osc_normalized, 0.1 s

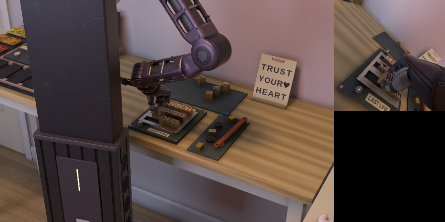R 124 -165 889, 0 0 -100, 96 -26 0, 10, tips 13 24 104, 14 55 105, 6 38 53, -9 35 47, -18 35 43. Base. Camera -1359 -616 1858, 81 23 -53, 27 -96 -1

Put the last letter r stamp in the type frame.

[-0.001, -0.001, -0.017, 0.002, 0.005, -0.003, 1.00, 0.000, 0.000, 0.000, 0.000, 0.000, 0.000, 0.000, 0.000, 0.000, 0.000, 0.000, 0.000, 0.000, 0.000, 0.000, 0.000, 0.000, 0.000]
